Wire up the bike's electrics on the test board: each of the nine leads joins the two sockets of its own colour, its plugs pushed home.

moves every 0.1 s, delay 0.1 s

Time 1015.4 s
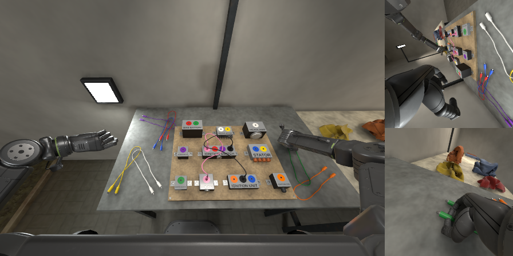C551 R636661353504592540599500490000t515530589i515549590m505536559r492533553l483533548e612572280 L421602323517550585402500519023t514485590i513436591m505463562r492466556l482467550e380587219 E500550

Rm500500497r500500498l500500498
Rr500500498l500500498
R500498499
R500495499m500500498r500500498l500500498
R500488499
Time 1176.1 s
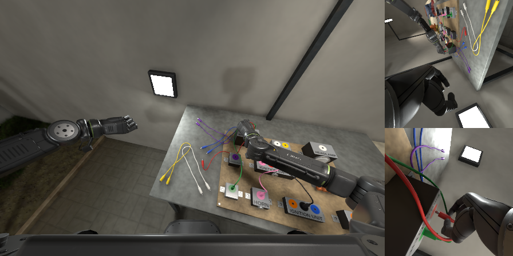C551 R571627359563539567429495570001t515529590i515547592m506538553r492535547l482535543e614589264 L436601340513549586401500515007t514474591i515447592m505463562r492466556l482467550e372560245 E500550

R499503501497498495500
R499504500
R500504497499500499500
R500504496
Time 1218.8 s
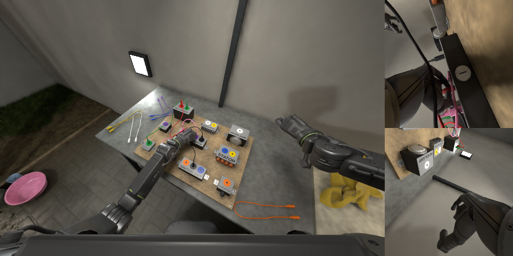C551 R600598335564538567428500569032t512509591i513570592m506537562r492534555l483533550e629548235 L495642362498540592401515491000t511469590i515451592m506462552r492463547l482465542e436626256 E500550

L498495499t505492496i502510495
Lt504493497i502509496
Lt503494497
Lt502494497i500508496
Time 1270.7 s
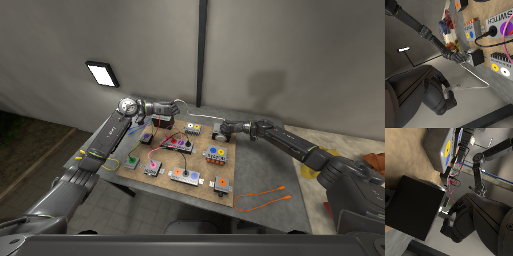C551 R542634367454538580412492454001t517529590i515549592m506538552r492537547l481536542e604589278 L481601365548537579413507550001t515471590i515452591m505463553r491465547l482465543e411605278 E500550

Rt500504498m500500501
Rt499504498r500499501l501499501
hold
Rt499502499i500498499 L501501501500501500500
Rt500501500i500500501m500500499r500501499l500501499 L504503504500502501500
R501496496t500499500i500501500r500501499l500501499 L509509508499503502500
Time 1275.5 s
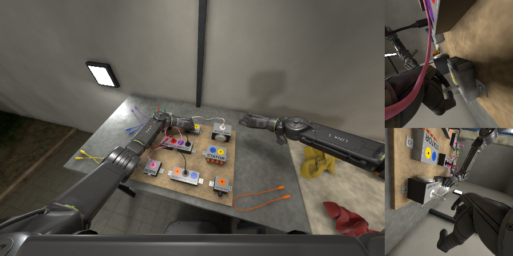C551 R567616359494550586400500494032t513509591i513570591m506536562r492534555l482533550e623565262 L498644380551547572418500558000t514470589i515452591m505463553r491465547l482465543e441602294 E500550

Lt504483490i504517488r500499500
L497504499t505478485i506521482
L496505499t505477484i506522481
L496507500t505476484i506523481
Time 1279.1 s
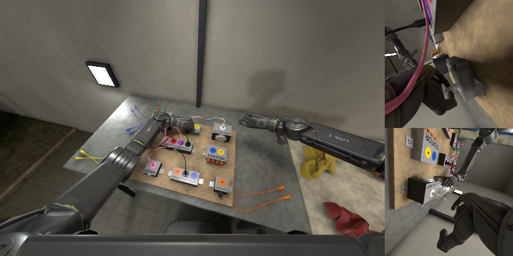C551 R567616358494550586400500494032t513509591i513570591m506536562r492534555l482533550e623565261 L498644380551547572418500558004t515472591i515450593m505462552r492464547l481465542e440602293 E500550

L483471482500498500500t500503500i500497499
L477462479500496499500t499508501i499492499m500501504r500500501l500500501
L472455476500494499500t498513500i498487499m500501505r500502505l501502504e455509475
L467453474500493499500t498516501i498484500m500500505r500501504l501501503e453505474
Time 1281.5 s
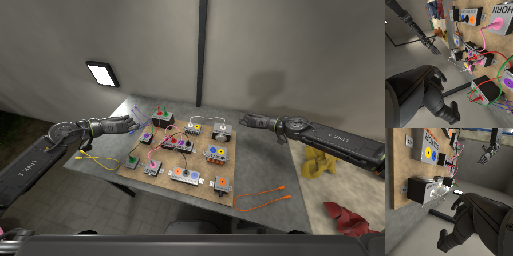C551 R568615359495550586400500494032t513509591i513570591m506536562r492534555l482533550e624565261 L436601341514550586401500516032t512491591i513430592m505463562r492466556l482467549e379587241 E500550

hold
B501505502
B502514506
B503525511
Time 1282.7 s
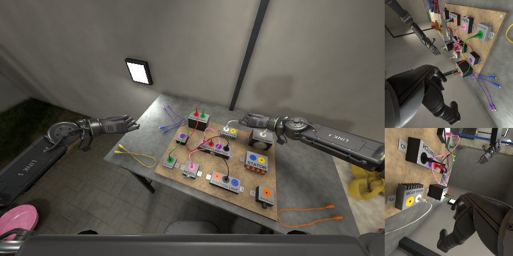C551 R567615359494550586400500494032t513509591i513570591m506536562r492534555l482533550e619565263 L435601340514550586401500516032t512491591i513430592m505463562r492466556l482467549e374587240 E500550

B507566529
B507563527
B507558525
B506551522
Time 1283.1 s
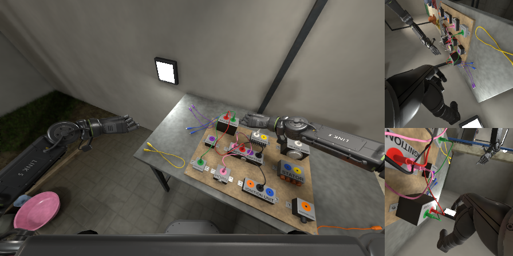C551 R568615359495550586400500494032t513509591i513570591m506536562r492534555l482533550e621565263 L436601340514550586401500516032t512491591i513430592m505463562r492466556l482467549e376587240 E500550

B505544519
B504535515
B503526511
B502515507
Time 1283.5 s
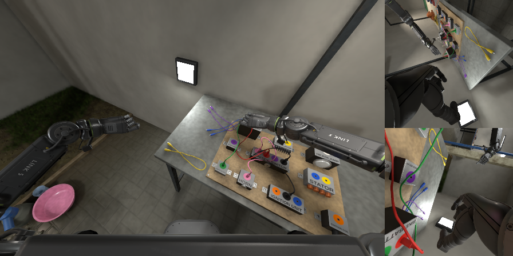C551 R568615359495550586400500494032t513509591i513570591m506536562r492534555l482533550e624565262 L436601340514550586401500516032t512491591i513430592m505463562r492466556l482467549e379587240 E500550

hold
hold
hold
hold
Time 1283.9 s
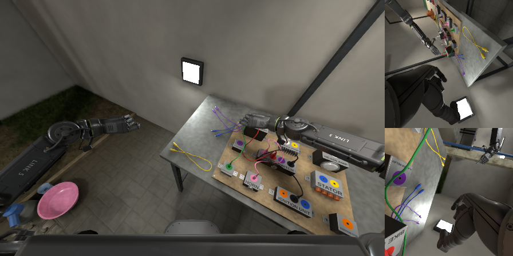C551 R568615359495550586400500494032t513509591i513570591m506536562r492534555l482533550e624565261 L436601341514550586401500516032t512491591i513430592m505463562r492466556l482467549e379587241 E500550

hold
R498490499t500501499i500499500
R499480499t501506499i501493500
R501467499t501511499i501488500
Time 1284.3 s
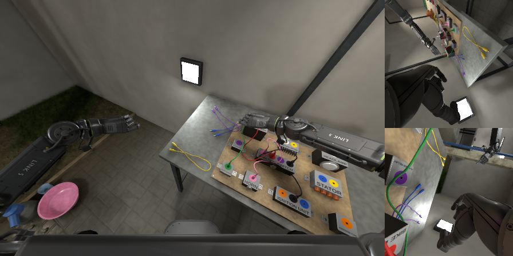C551 R568614359495550586400500494031t513510591i513569591m506536562r492534555l482533550e624564261 L436601341514550586401500516032t512491591i513430592m505463562r492466556l482467549e379587241 E500550

R501458499t501512500i501488500
R500452499t501510500i501489500
R500452499i501495500
R499459499i501497500
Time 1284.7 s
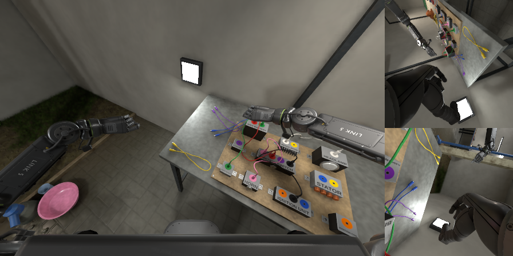C551 R568601359495550586400500494011t514522591i514555592m506536562r492534555l482533550e625556260 L435601341514550586401500516032t512491591i513430592m505463562r492466556l482467549e378587241 E500550

R500468499t500499500i500498500
R500480499t500498499i501494498m500500499r500500499l500500499
Rt500498500i500499500m499500500r500500501l501500500
Rt500502499i500499499r500500501
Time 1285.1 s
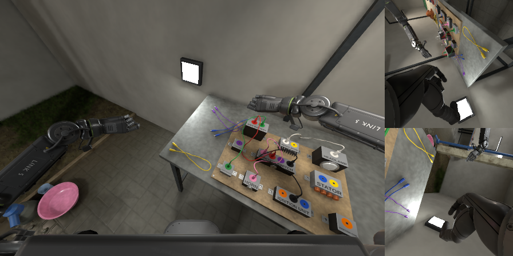C551 R568591359495550586400500494008t514523590i515551591m506536562r492534555l482533550e626554259 L436601341514550586401500516032t512491591i513430592m505463562r492466556l482467549e379587241 E500550

Rt501509497i501495497m500500499r500500499l500500499
Rt500502500i499501500m500500501r499500500l499500500
Rt500500501i499503502
Rr500500501l500500501
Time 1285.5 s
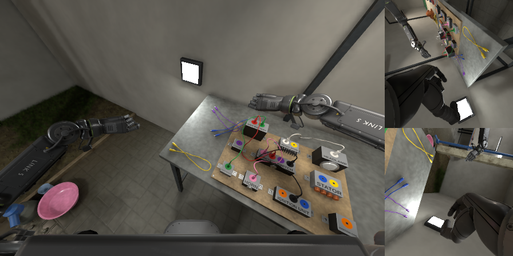C551 R568591359495550586400500494003t515527589i515550590m505536562r491534555l482533550e626553259 L436601341514550586401500516032t512491591i513430592m505463562r492466556l482467549e379587241 E500550

hold
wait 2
R499499499500500501500
R490494502499501506500
R474485508497503514500
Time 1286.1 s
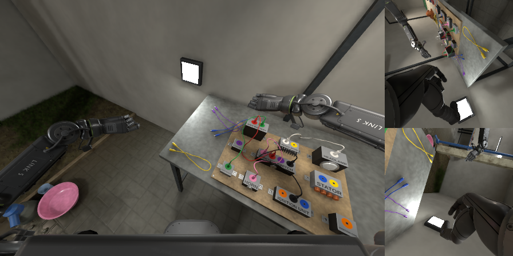C551 R567590359494550586400499494007t514525591i515553592m505536563r492534556l482533550e626554259 L436601341514550586401500516032t512491591i513430592m505463562r492466556l482467549e379587241 E500550

R454474514494506526500
R434464518490509537500
R419457520483512547500
R407455519475515554500e468488556
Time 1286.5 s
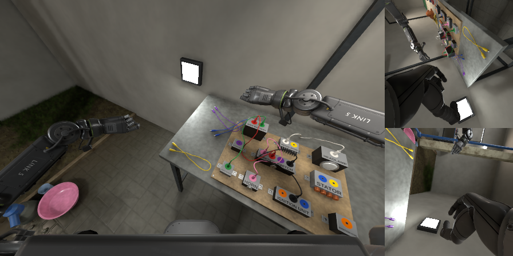C551 R552582364485554583405470502007t514525591i515553592m505536563r492534556l482533550e621552270 L435601341514550586401500516032t512491591i513430592m505463562r492466556l482467549e378587241 E500550

R401458515467518558500e459486560
R398469509458521557500e451485561
R400485499450524553500e441482560
R404502487445526546500e435481555
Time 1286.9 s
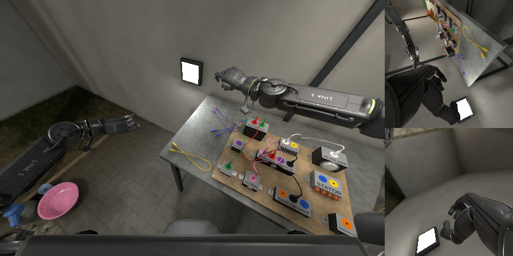C551 R519570369461565565444427540007t514525591i515553592m505536563r492534556l482533550e606547289 L436601341514550586401500516032t512491591i513430592m505463562r492466556l482467549e379587240 E500550

R412520474443529535500e429480549
R424533461445530524500e427481541
R439541450449531513500e430479532
R455543444456529504500e436480523
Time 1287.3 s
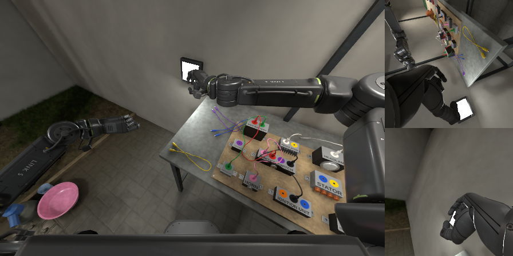C551 R490576360448578533492457590007t514525591i515553592m505536563r492534556l482533550e584540304 L436601340514550586401500516032t512491591i513430592m505463562r492466556l482467549e379587240 E500550

R471539445465525497500e442484516
R483531452474520493500e454487510
R492522463482515493500e466491506
R498513477489509494500
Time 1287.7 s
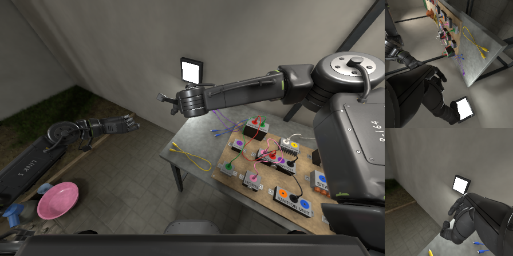C551 R480589343455588514519494598007t514525591i515553592m505536563r492534556l482533550e568535308 L436601340514550586401500516032t512491591i513430592m505463562r492466556l482467549e379587241 E500550

hold
hold
hold
R501499499
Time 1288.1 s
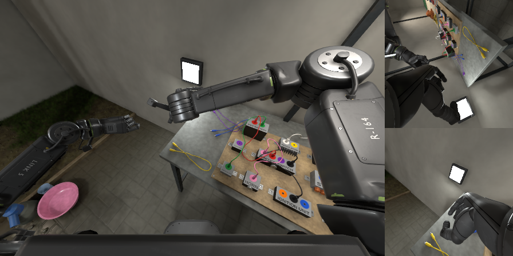C551 R480592339460591510525500597007t514525591i515553592m505536563r492534556l482533550e566535308 L436601340514550586401500516032t512491591i513430592m505463562r492466556l482467549e379587241 E500550

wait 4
R502499499
hold
hold
hold
R502508498t500496500i500505499e497498500
R502519499t499490500i499510499e494497500
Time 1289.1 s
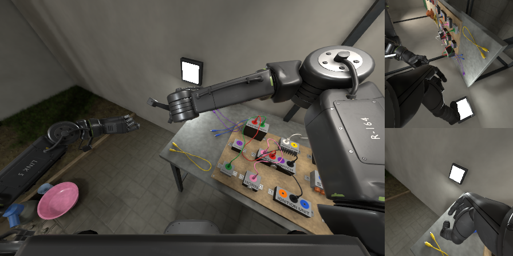C551 R480592339460591510525500597007t514525591i515553592m505536563r492534556l482533550e566535308 L436601340514550586401500516032t512491591i513430592m505463562r492466556l482467549e379587240 E500550

R501532499t498485501i498515499e492507503
R501543499t498485505i498517506
R502554499t499484510i499517512
R502563499t500485512i500512513
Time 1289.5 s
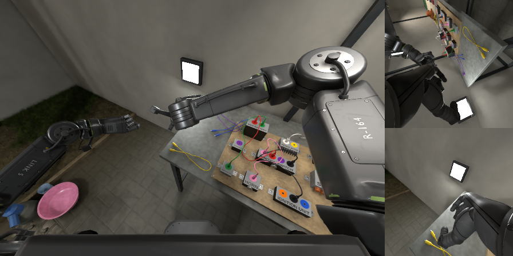C551 R480603339460591510525500597032t513509594i512571595m505536563r492534556l482533550e563539310 L436601341514550586401500516032t512491591i513430592m505463562r492466556l482467549e379587241 E500550

R502567498t502489509
R501569498501500501500t500495504i500503503
R501569498t499498501e497562498
R501569498e499565494
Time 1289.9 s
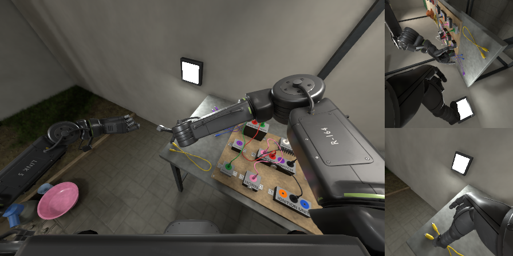C551 R480625339459591510525500597051t513496605i512583606m505536563r492534556l482533550e561557311 L436601340514550586401500516032t512491591i513430592m505463562r492466556l482467549e379587240 E500550

R502563498e502566489
R502555498e500555488
R502543499e499541489
R502531499e498529491
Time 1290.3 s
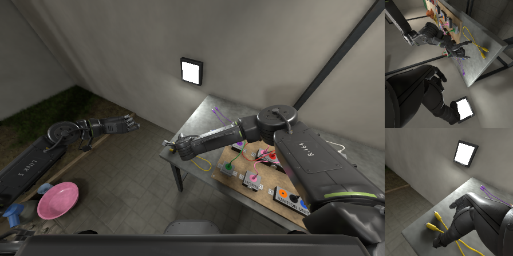C551 R480645339459591510524500597051t512496605i512583606m505536563r492534556l482533550e561575308 L436601340514550586401500516032t512491591i513430592m505463562r492466556l482467549e379587240 E500550

R501518498e499520493
R501508499e500511496
hold
hold
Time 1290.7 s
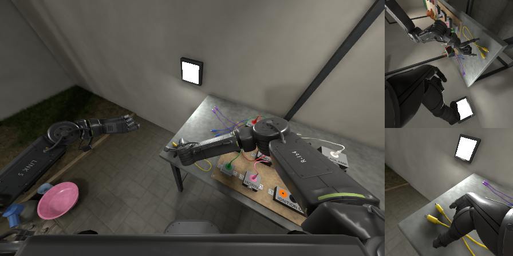C551 R480652339459591510524500597051t512496605i512583606m505536563r492534556l482533550e561580306 L436601340514550586401500516032t512491591i513430592m505463562r492466556l482467549e379587241 E500550

hold
R497498497496500500500
R492495494492500500500
R484492491489501500500
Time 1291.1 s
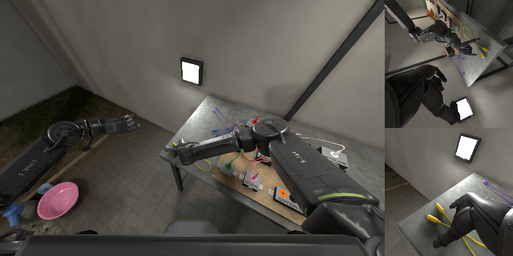C551 R479651338459591507524503597051t512496605i512583606m505536563r492534556l482533550e560580306 L436601340514550586401500516032t512491591i513430592m505463562r492466556l482467549e379587241 E500550

R480490488488501500500
R480490488487501500500
R484493490488501500500e486493503
R491501494491501501500e489498501
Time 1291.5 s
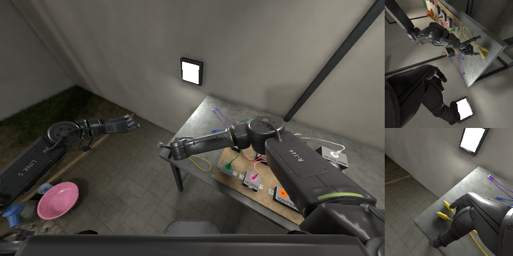C551 R473649334459591495526517595051t512496605i512583606m505536563r492534556l482533550e556578307 L436601340514550586401500516032t512491591i513430592m505463562r492466556l482467549e379587241 E500550

R496510496e492503499
R500514498
R501514498
R500510497
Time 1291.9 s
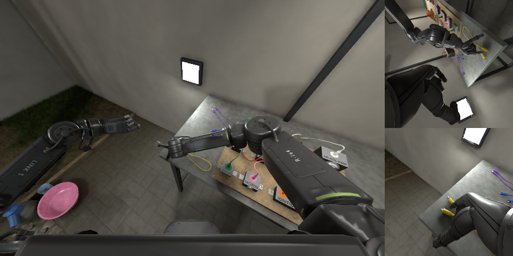C551 R472652333458591491526521594051t512496605i512583606m505536563r492534556l482533550e554580307 L436601340514550586401500516032t512491591i513430592m505463562r492466556l482467549e379587240 E500550

R499506495
R498502490
R498500487
R498500485
